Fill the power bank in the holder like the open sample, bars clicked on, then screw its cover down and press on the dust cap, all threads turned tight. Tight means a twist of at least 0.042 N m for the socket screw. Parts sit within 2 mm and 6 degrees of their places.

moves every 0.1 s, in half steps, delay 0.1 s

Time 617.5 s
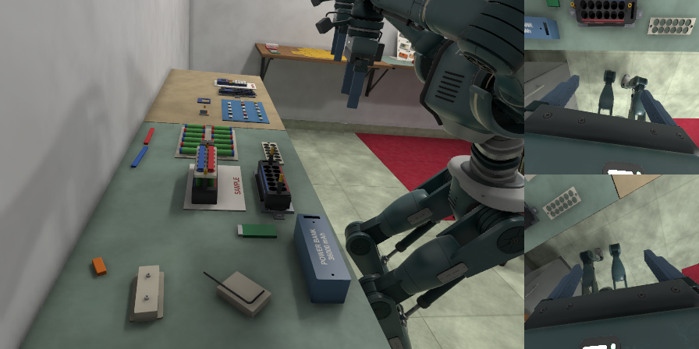C526 R553531526499600500509500600110e593488589 L547541443500600500509500600110e573497374

hold
B502502501
B507506504
B514512509
B520518513
B526524517
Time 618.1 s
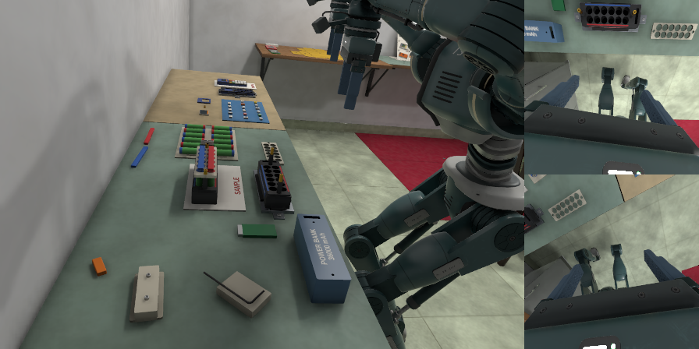C526 R548531521499600500507500600110e589489586 L544540438499600499507501600110e572497371

B531528520
B535531522
B537534524
B539536526
B540536526
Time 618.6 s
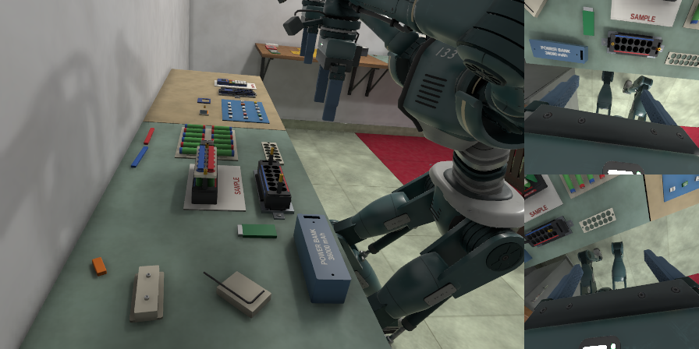C526 R526531498499600500499500600110e562488567 L528541415500600499499501600110e562497351

B539535525
B537534523
B534531522
B529527520
B524522516
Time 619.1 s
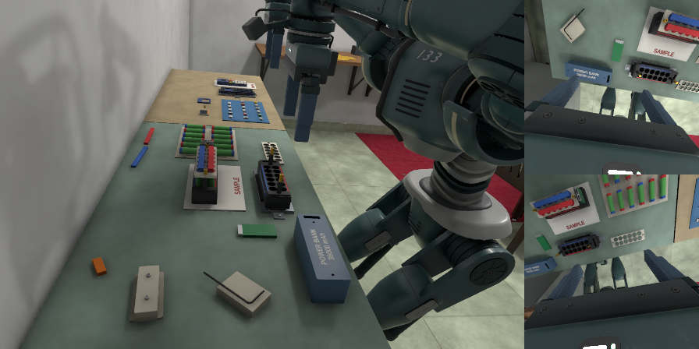C526 R503531469500600500490500600110e532488541 L513541387500600500490500599110e552497327

B519517512
B513511508
hold
hold
hold
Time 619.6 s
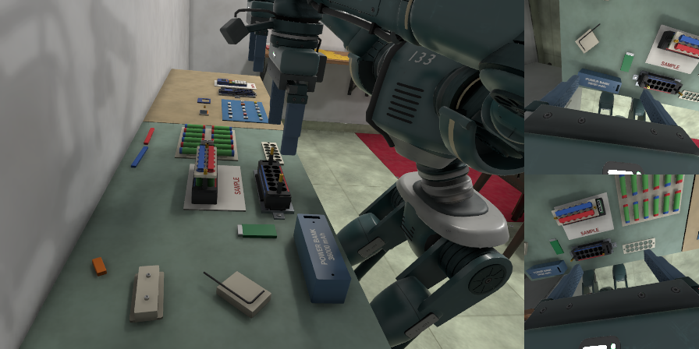C526 R495531459500600500487500599110e520488529 L508541377500600500487500599110e548497316

hold
hold
hold
hold
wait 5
R499510504500500502496
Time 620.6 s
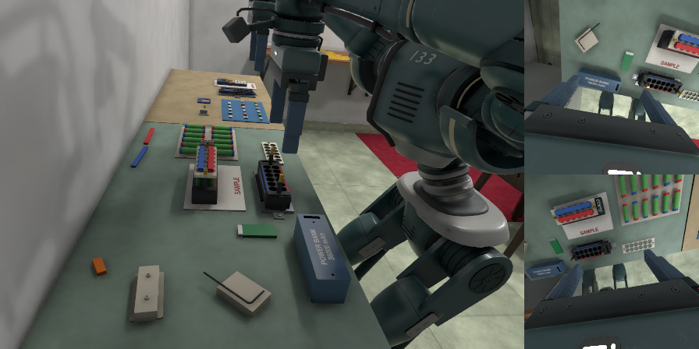C526 R496531459499600500487500599110e520488530 L508541377500600499487500599110e549497316

R495524511499500504485
R491546521498500508500
R488564528499500512485
R484576535499500514500
R484580537498500516482e518538541
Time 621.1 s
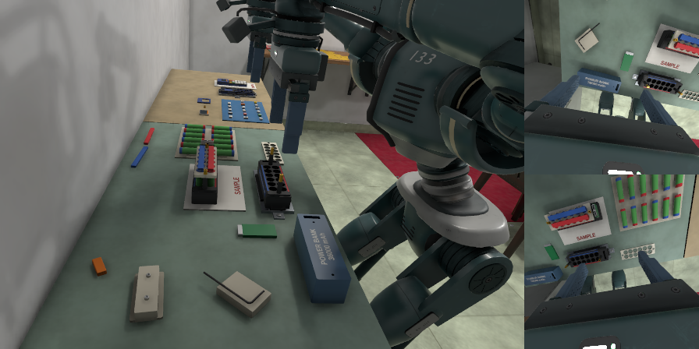C526 R494540463493600499487500599086e522494535 L508541377500600500487500599110e549497316

R484582537498500516500e521538542
R484582535498500516482e520540539
R484582535498500516500e520544537
R484582537498500516483e523544536
R484582537497500516500e526544532
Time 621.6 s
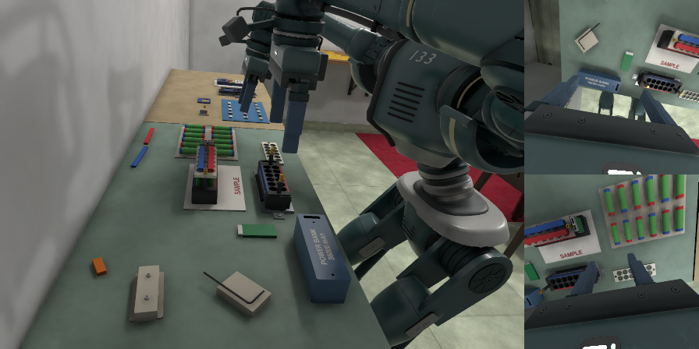C526 R489562473479598498487500599055e527505545 L508540377500600500487500599110e549497316

R484580537497502516484
R484576535498502516500
R487568532499500514493
R491550523500500510500
R495530515501500506500
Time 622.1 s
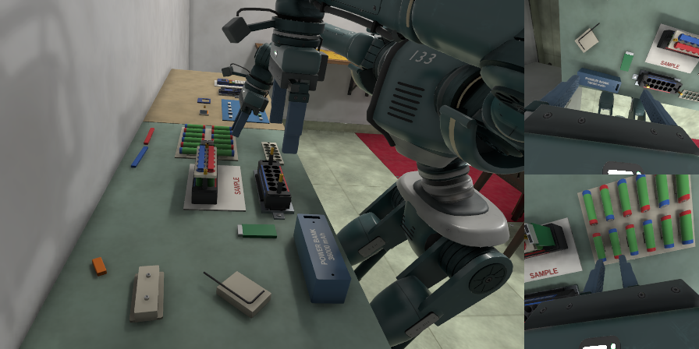C526 R484584483465594495488500599027e533516553 L508541377500600500487500599110e549497316

R496514507
R498504502500500502500
R500500500
hold
hold
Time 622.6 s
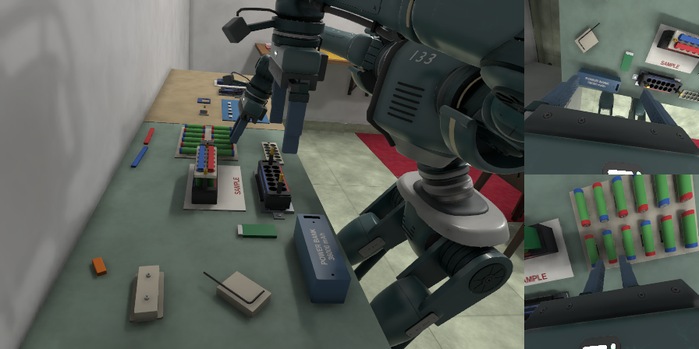C526 R484588485462592495487500599027e534518554 L508541377500600499487500599110e549497316

hold
R498506500
R496516501498500500500
R498524502
R498528500
R500524500
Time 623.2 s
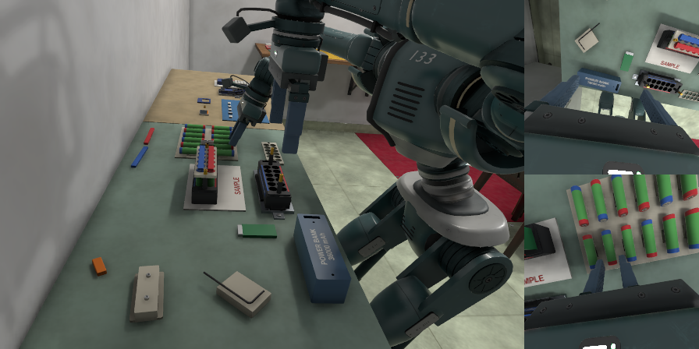C526 R483591485462592495487501599027e534519554 L508541377500600499487500599110e549497316

R500518500
R500510500
hold
hold
R500500500500500500484
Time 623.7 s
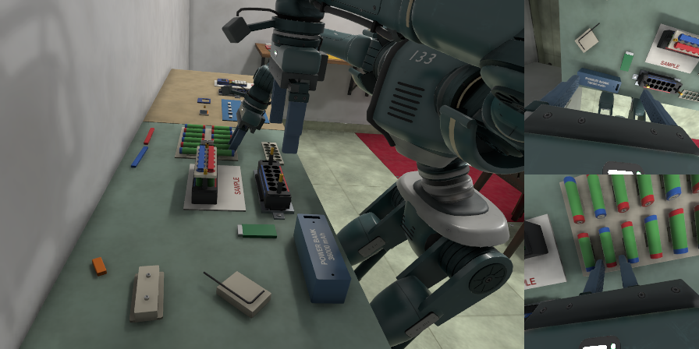C526 R483595485462592495488501599027e533521553 L508541377500600499487500599110e549497316

hold
hold
hold
hold
R500500500500500498493
hold
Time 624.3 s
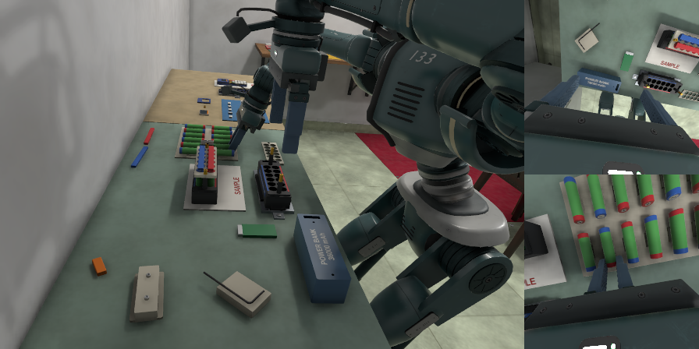C526 R483595485462592495488501599017e533521553 L508541377500600499487500599110e549497316

R500500500500500500500
hold
hold
R500486498
R503474497500502498500
R509468486499510487500e486478489
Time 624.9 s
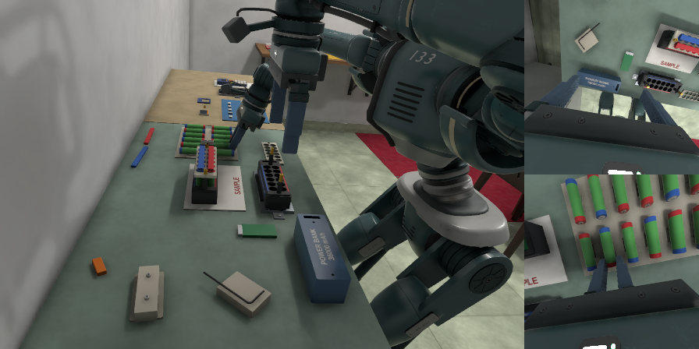C526 R483593485463593495488501599017e533520553 L508541377500600499487500599110e549497316

R521468470497518475500
R534464448497530460500
R546462432495540448500
R556456416492546437500
R562450405485550431500
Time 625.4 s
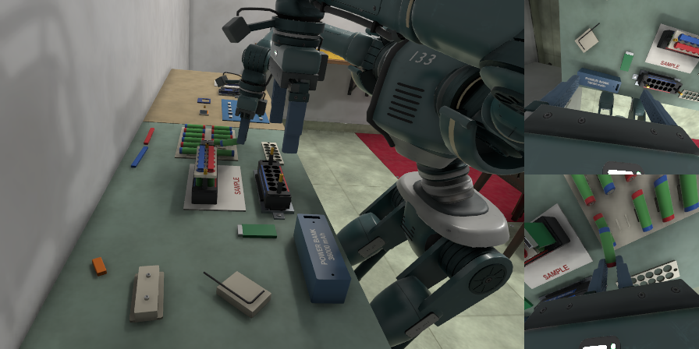C526 R492583472495600497515504599017e523514545 L508541377500600499487500599110e549497316

R564446397476554431500e463498455
R560444397470554434500e477508472
R556442396462552438500e491524494
R552440393455554443500e501534506
R548440396452552448500
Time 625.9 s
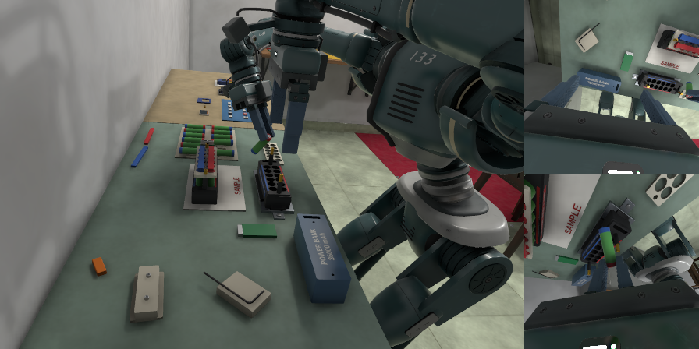C526 R508568444544581462562503579017e514514534 L508541377500600499487501599110e549497316

R543444401451550454500
R530470421457542464500
R522500439465534472500
R515532460475524482500
R509554479486514491500
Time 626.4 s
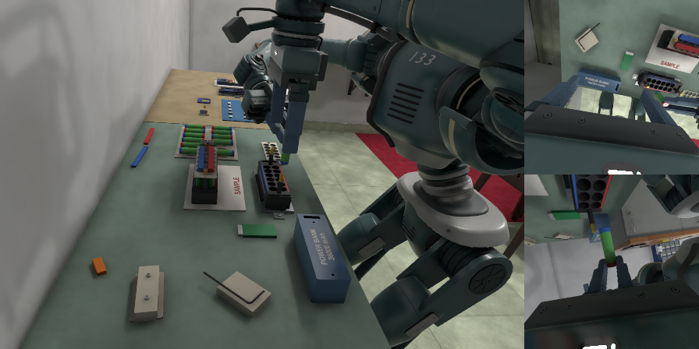C526 R517560423544542421587501549017e516527537 L508541377500600500487500599110e549497316

R504554493495506497500
R500540498
R500522500
hold
hold
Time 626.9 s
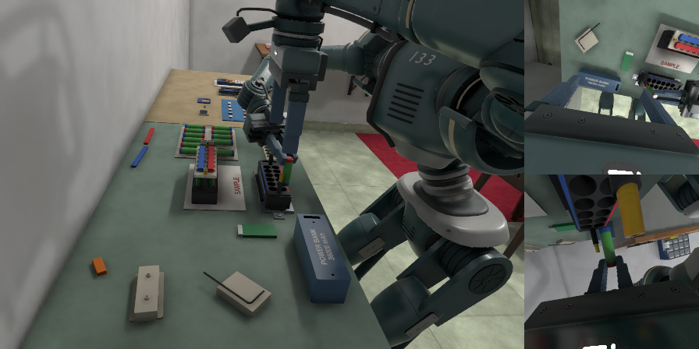C526 R518570421542537417589500545017e517536537 L508541377500600499487500599110e549497316

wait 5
R498500498
R495502493e493496492
R494504490e492496490
R495506493
R499508496
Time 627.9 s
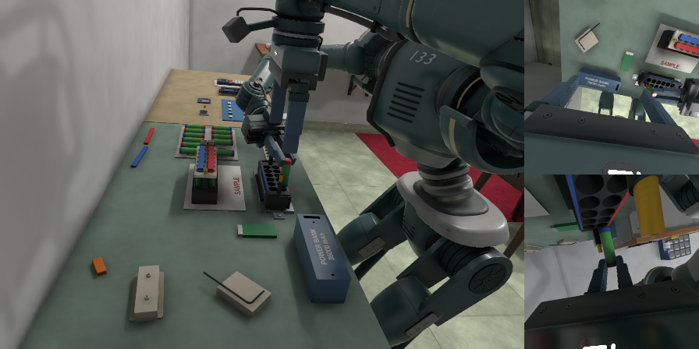C526 R517571419542537417589500545017e516535536 L508541377500600499487501599110e549497316

R498508498
R500510500
R500510500
R500510500
R500510500
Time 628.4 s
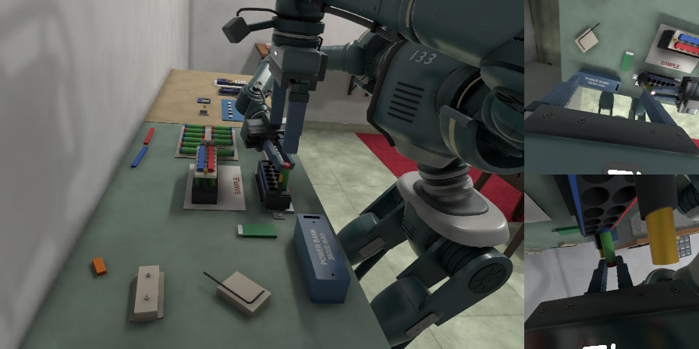C526 R517573419542537417589500545017e515537535 L508541377500600499487500599110e549497316

R500510500
R500510500
R502510500
R502510500
R500510500
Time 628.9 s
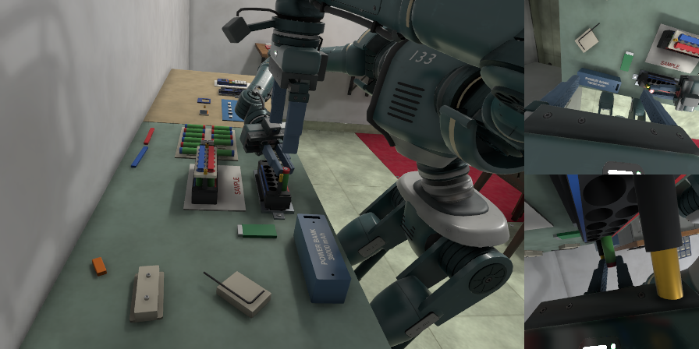C526 R517576419542537417589500545017e515538535 L508541377500600499487500599110e549497316

R500510500
R500510500
R500510500
R500510500
hold
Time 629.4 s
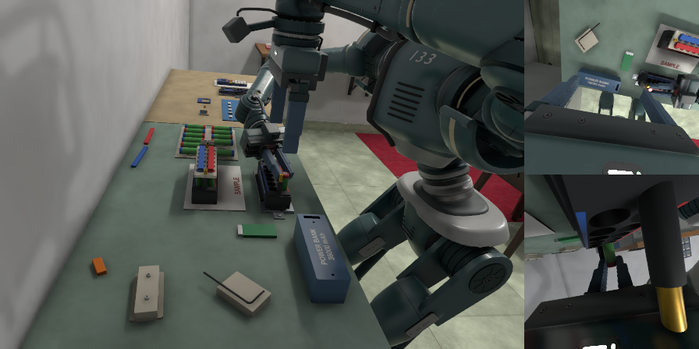C526 R517579419542537417589500545017e516540534 L508541377500600499487500599110e549497316

hold
R500500500500500500510
R500500500500500500505
hold
hold
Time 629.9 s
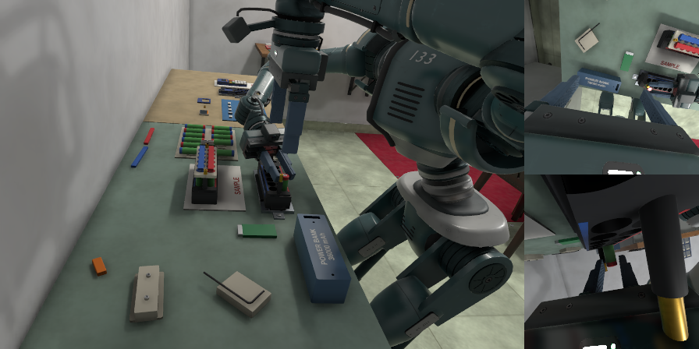C526 R517580419542537417589500545023e516540534 L508541377500600499487500599110e549497316

hold
hold
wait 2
R497488505
R494478509
R491476514503496503500
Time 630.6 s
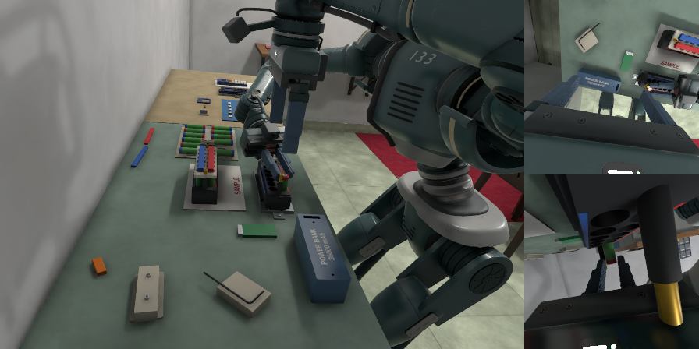C526 R516578420542537417589500545022e516540535 L508541377500600499487500599110e549497316

R484480519510490508500
R468494532519482516500
R453512547530474523500
R436522568540466533500e475438474
R425526582546458541503e473434465
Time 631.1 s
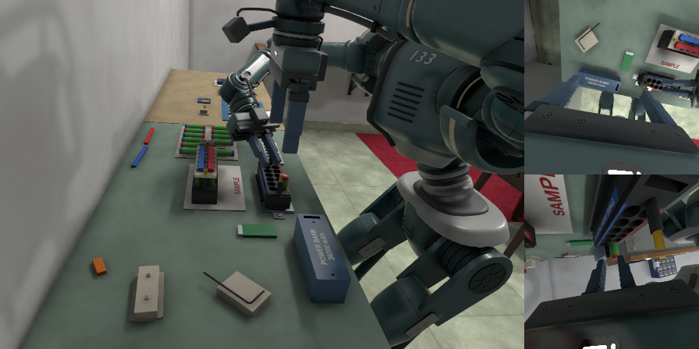C526 R508577429547557433580503559022e513531534 L508541377500600499487501599110e549497316

R424526594547454547500e482438471
R428526603546452553500
R437524607542452561500
R445522609537452564500
R456518613530452566500
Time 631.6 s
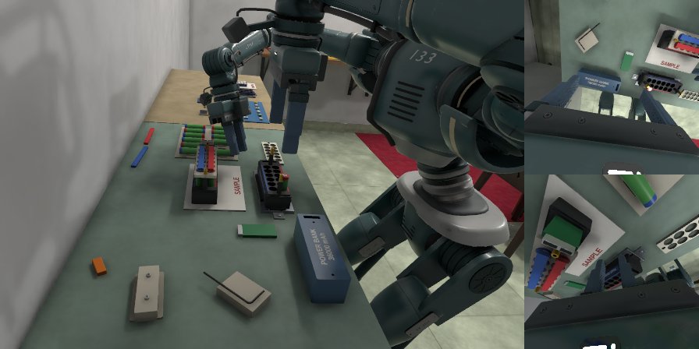C526 R489583456525595482546504589025e510516529 L508541377500600499487501599110e548497316

R467516613522452566500e558476570
R480514610516452567500e580494590
R491512605510456566500
R497506587506462555500
R497504569505470544503
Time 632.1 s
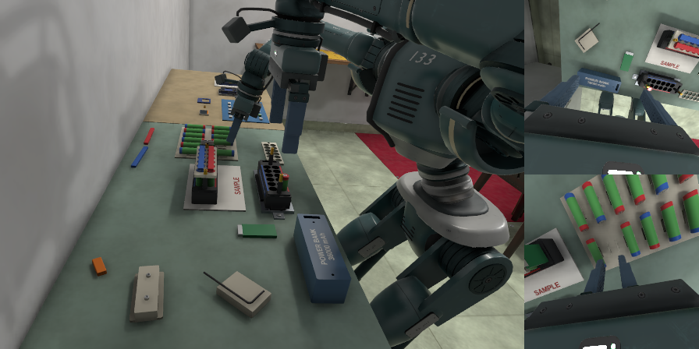C526 R483587485468595497502504600025e529514549 L508541377500600500487500599110e549497316

R498502547504480530500
R500502529504488519500
R499500514
R499500504
R498500500500500500500
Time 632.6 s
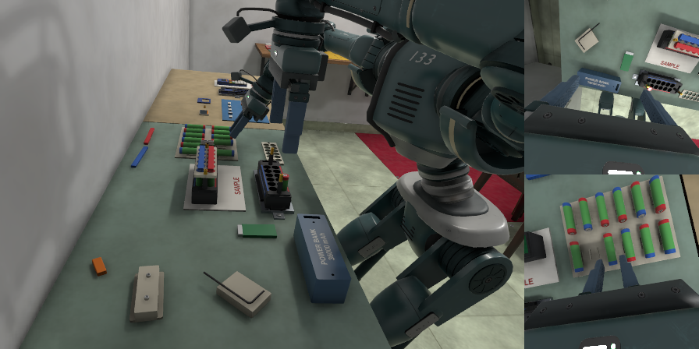C526 R482587494450586494488500599028e547520561 L508541377500600500487500599110e549497316

hold
hold
R500508500
R498516498
R498524498
R500528500
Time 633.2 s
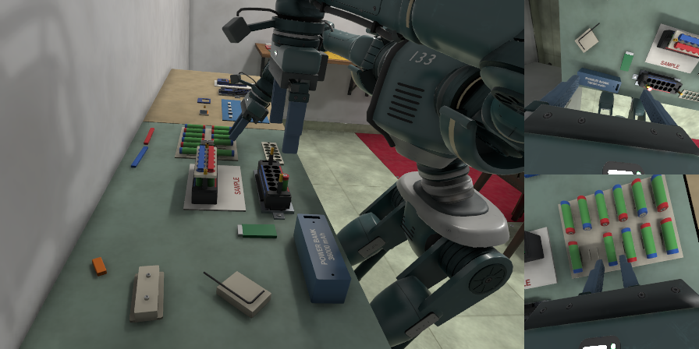C526 R482590494450586494488500599028e546521560 L508541377500600499487500599110e549497316

R500526502
R500520500
hold
R500502500
hold
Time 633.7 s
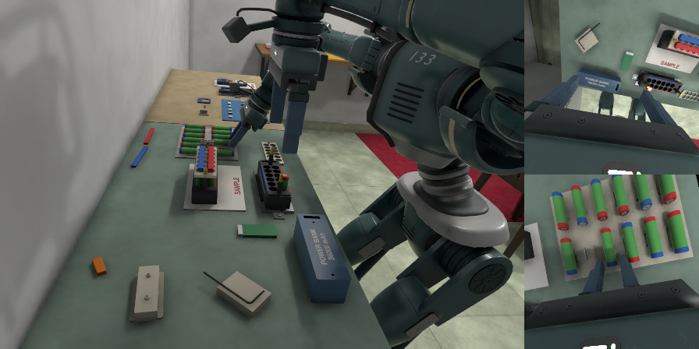C526 R482595494450586494488500599028e544522559 L508541377500600499487500599110e549497316

R500500500500500500483
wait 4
R500500500500500500493
hold
hold
R500488500
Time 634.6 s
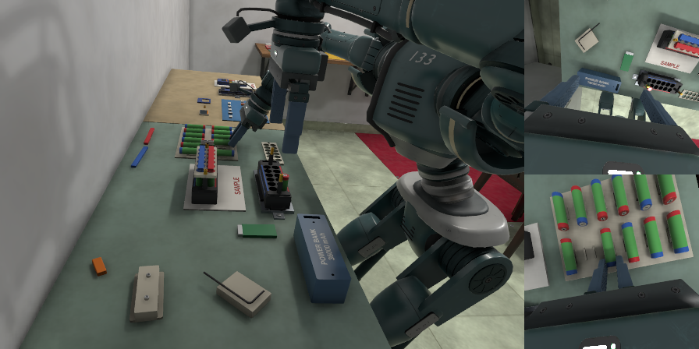C526 R482595494450586494488500599017e544522559 L508541377500600499487500599110e549497316

R500472498
R504458491499500494500
R509452477501502486500
R516460454502506472500
R525472432504510456500
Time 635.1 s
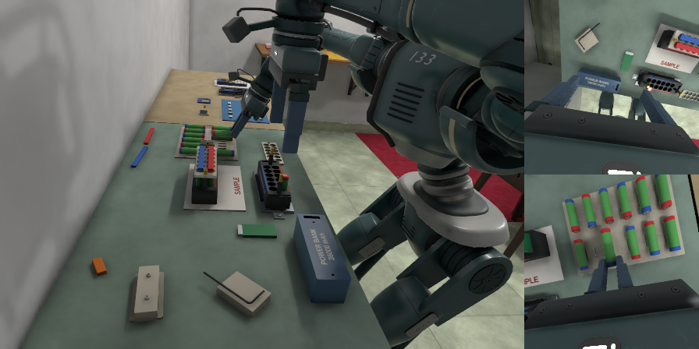C526 R483586490457590494489501599017e543519559 L508541377500600499487501599110e549497316

R536478410502512443500
R544476393502514435500
R548472386502516429500
R551470382498516428500
R551468380496516427500
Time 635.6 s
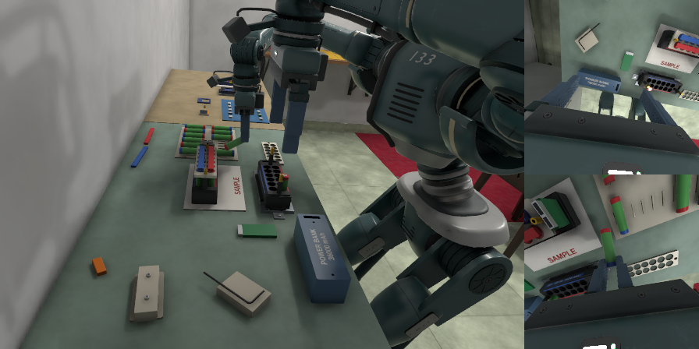C526 R494579464513599499503500600017e516510536 L508541377500600499487501599110e549497316

R549464380494516427500
R545462381491514428500e453536397
R542462384488514432500e464542404
R537464398489514440500e477544421
R529472416490512451500
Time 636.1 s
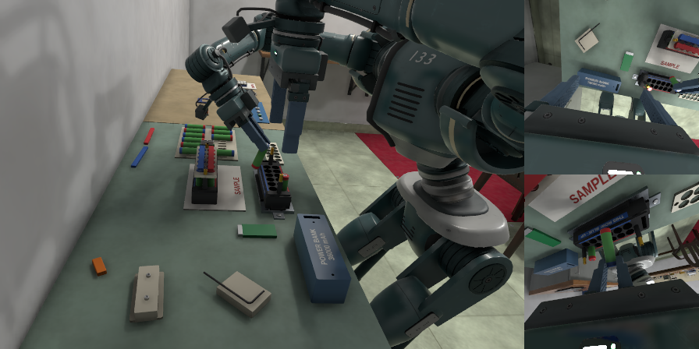C526 R507569432570570488516501599017e501517508 L508541377500600499487501599110e549497316

R519488441494510464500
R513506462497506477500
R506520481498504489500
R501524494
R500516500
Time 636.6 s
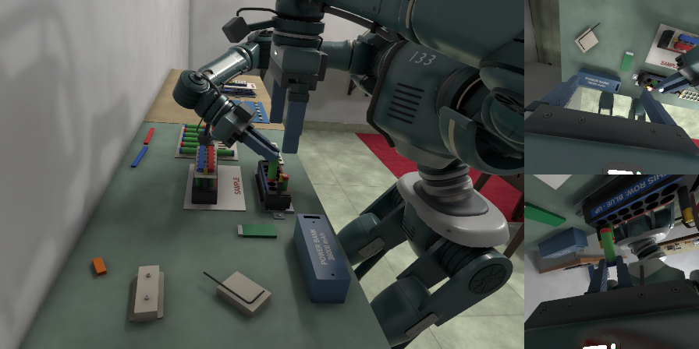C526 R511569420584550481523500597017e499527496 L508541377500600499487500599110e549497316

hold
hold
R500500500
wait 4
R503502497498500500500
R507504495
R507506495
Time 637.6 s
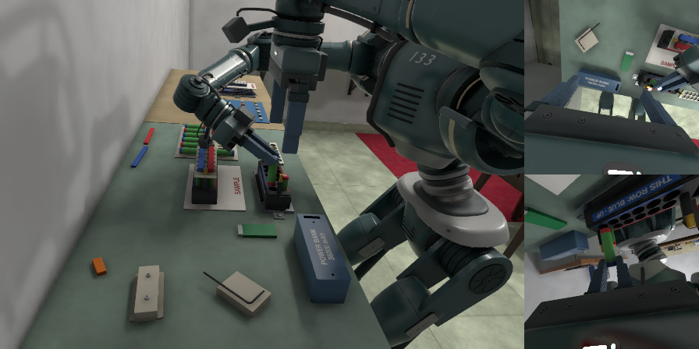C526 R511570420584550480523500597017e499529496 L508541377500600499487500599110e549497316

R505508497
R502510498
R502512498
R500512500498500500500
R500512500
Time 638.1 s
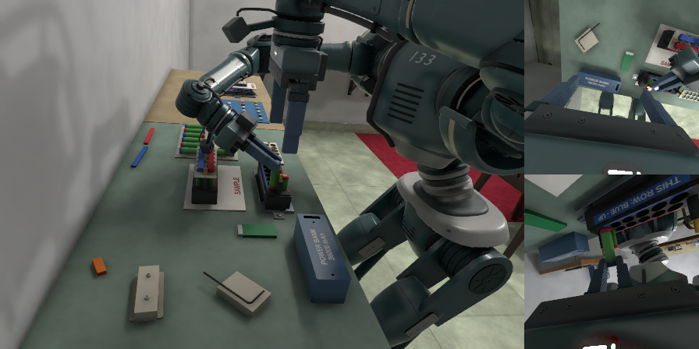C526 R512573419584550480523501597017e499530496 L508541377500600499487500599110e549497316

R500512500
R500512500
R500510500
R500510500
R500512500
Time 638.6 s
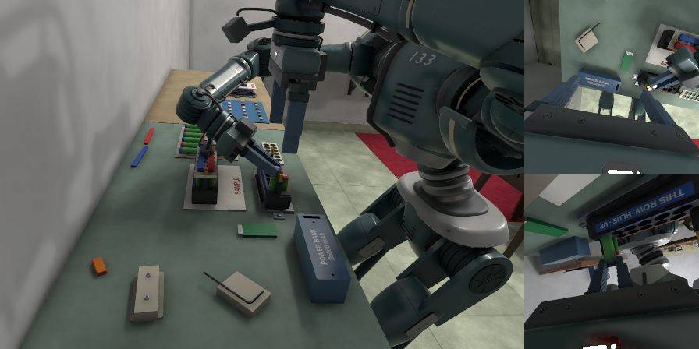C526 R512576419584550480523502597017e500532495 L508541377500600499487500599110e549497316

R500512500
R500512500
R500510500
R500510500
hold
